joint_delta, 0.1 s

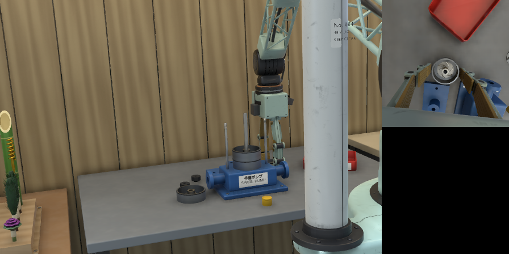R joints 8 65 70 0 45 -98, 994 -132 28, 0 0 -100, -100 0 0, 98. Torso joints 164. Camera -583 512 536, 95 -23 -21, -24 -97 -6

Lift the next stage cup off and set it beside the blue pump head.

R500499501500500500505
